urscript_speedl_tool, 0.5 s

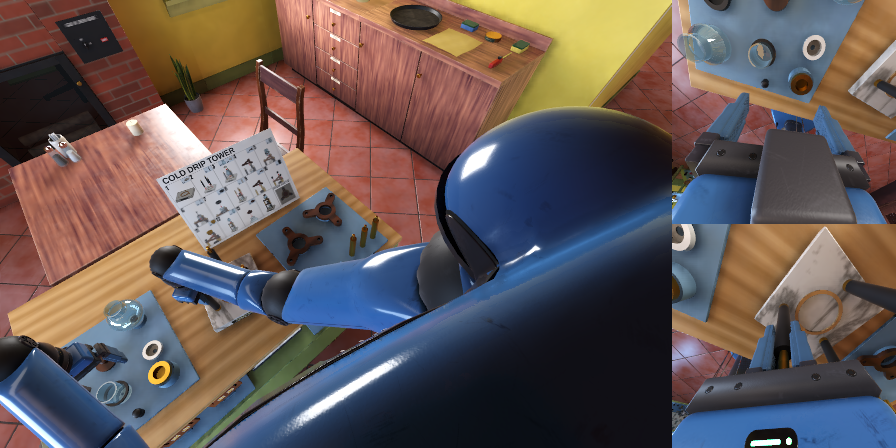R -380 824 295, 0 100 0, 13 0 99, 21. L -539 742 79, 0 100 0, 65 0 76, 94. Base. Head -40 56. Camera 964, 0 83 55, 100 0 0

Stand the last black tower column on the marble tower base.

speedl(in_tool([0.000, 0.000, 0.000, 0.00, 0.00, 0.01]), a=5) # right
rq_move(168) # right
speedl(in_tool([0.000, 0.000, 0.000, 0.00, 0.00, 0.00]), a=5) # left
rq_move(0) # left
set_base([0.000, 0.000, 0.000])
set_head([0.00, 0.00])
